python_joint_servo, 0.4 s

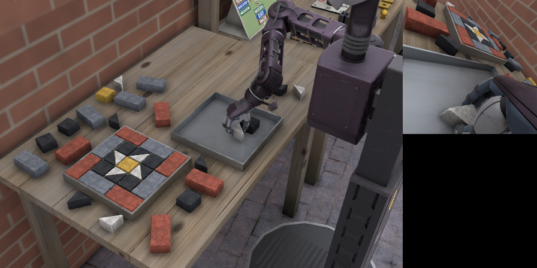R joints 91 19 -115 134 33 -64 88, 336 76 33, -2 2 -100, 69 72 1, 24, tips 13 19 104, 20 56 105, 6 56 105, -8 35 47, -18 35 43. Torso joints 615. Base. Camera -251 1064 1002, 45 -61 -65, -80 -59 0
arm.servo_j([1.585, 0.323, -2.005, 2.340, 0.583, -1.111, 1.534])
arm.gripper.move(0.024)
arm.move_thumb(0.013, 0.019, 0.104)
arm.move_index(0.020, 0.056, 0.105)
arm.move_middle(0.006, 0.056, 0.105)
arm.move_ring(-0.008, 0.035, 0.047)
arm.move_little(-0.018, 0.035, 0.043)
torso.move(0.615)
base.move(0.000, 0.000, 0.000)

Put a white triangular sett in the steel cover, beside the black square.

arm.servo_j([1.586, 0.316, -2.027, 2.333, 0.561, -1.100, 1.552])
arm.gripper.move(0.010)
arm.move_thumb(0.013, 0.018, 0.104)
arm.move_index(0.020, 0.055, 0.105)
arm.move_middle(0.006, 0.055, 0.105)
arm.move_ring(-0.008, 0.035, 0.048)
torso.move(0.613)
